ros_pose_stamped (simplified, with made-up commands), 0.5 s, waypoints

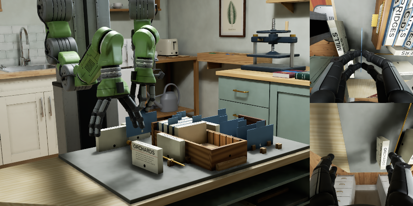R 579 -244 150, 14 -1 -99, 0 100 -1, 126, tips 18 -74 147, 18 74 147, -18 74 147, -18 -74 147. L 392 -36 151, 0 -12 -99, 100 0 0, 0, tips 18 6 146, 18 -7 146, -18 -7 147, -18 6 147. Base. Camera 1606 -820 446, -81 56 -19, 58 82 -3
right_pose: {position: {x: 0.5791, y: -0.2437, z: 0.1500}, orientation: {x: 0.002, y: 0.997, z: -0.003, w: 0.073}}
right_gripper: {position: 0.1261}
right_thumb: {thumb_x: 0.0184, thumb_y: -0.0740, thumb_z: 0.1467}
right_index: {index_x: 0.0184, index_y: 0.0741, index_z: 0.1467}
right_middle: {middle_x: -0.0184, middle_y: 0.0738, middle_z: 0.1469}
right_ring: {ring_x: -0.0184, ring_y: -0.0743, ring_z: 0.1467}
left_pose: {position: {x: 0.3919, y: -0.0364, z: 0.1508}, orientation: {x: 0.706, y: 0.706, z: -0.041, w: 0.043}}
left_gripper: {position: 0.0000}
left_thumb: {thumb_x: 0.0184, thumb_y: 0.0063, thumb_z: 0.1459}
left_index: {index_x: 0.0184, index_y: -0.0071, index_z: 0.1459}
left_middle: {middle_x: -0.0184, middle_y: -0.0068, middle_z: 0.1470}
left_ring: {ring_x: -0.0184, ring_y: 0.0062, ring_z: 0.1468}
base: {forward: 0.0000, left: 0.0000, turn_left: 0.000}

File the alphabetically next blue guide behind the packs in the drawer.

right_pose: {position: {x: 0.5792, y: -0.2439, z: 0.1500}, orientation: {x: 0.004, y: 0.998, z: 0.001, w: 0.069}}
right_gripper: {position: 0.1258}
right_thumb: {thumb_x: 0.0184, thumb_y: -0.0746, thumb_z: 0.1470}
right_index: {index_x: 0.0184, index_y: 0.0738, index_z: 0.1468}
right_middle: {middle_x: -0.0184, middle_y: 0.0731, middle_z: 0.1470}
right_ring: {ring_x: -0.0184, ring_y: -0.0739, ring_z: 0.1467}
left_pose: {position: {x: 0.4490, y: -0.0074, z: 0.2276}, orientation: {x: 0.706, y: 0.705, z: -0.043, w: 0.043}}
left_gripper: {position: 0.0007}
left_thumb: {thumb_x: 0.0184, thumb_y: -0.0009, thumb_z: 0.1428}
left_index: {index_x: 0.0184, index_y: 0.0042, index_z: 0.1409}
left_middle: {middle_x: -0.0184, middle_y: 0.0064, middle_z: 0.1414}
left_ring: {ring_x: -0.0184, ring_y: -0.0084, ring_z: 0.1396}
base: {forward: 0.0001, left: -0.0004, turn_left: 0.000}
